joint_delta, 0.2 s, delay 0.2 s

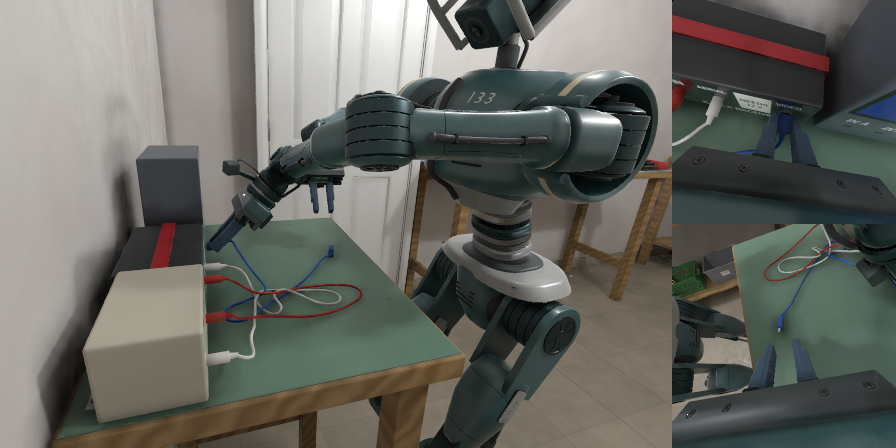R joints 79 87 -93 135 -68 46 -50, 311 -182 986, 9 70 -71, 99 -12 1, 24. L joints 91 -8 -109 76 -130 72 98, 551 -111 948, 69 0 -73, 0 -100 0, 19. Torso joints 418. Base. Camera 559 600 1238, -32 -89 -33, -95 32 5

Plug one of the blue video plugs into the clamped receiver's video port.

R500498500497502500498500 L498502495491479488505481 B500500500
